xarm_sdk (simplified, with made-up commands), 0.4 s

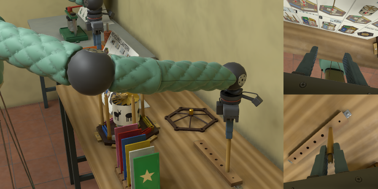R 850 -576 170, 0 0 -100, -45 -89 0, 13. L 607 223 272, 0 0 -100, 0 -100 0, 50. Base. Camera 192 -1670 920, 28 86 -43, 94 -33 -4
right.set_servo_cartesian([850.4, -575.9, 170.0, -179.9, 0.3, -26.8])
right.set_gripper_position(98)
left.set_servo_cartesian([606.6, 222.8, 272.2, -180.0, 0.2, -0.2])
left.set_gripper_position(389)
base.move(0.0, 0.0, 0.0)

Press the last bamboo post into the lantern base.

right.set_servo_cartesian([847.3, -566.9, 208.0, -179.9, 0.1, -26.8])
right.set_gripper_position(0)
left.set_servo_cartesian([606.8, 222.6, 272.1, -180.0, 0.2, -0.2])
